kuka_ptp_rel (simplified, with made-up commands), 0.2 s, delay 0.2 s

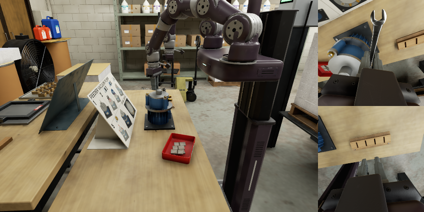R joints 46 36 13 125 2 6 -48, 271 -405 230, 1 0 -100, 1 -100 0, 20. L joints -50 61 14 67 1 41 17, 369 -185 184, -5 4 -100, -53 -84 0, 12. Torso joints 890. Base. Camera 373 894 534, -2 -92 -40, -100 3 -1

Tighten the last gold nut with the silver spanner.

R: PTP_REL {A1 0.04, A2 -0.01, A3 0.01, A4 0.02, A5 0.04, A6 -0.02, A7 -0.08}
L: PTP_REL {A1 -0.74, A2 0.08, A3 -0.04, A4 -0.17, A5 -0.88, A6 0.00, A7 -2.59}
L: GRIP(0.4)
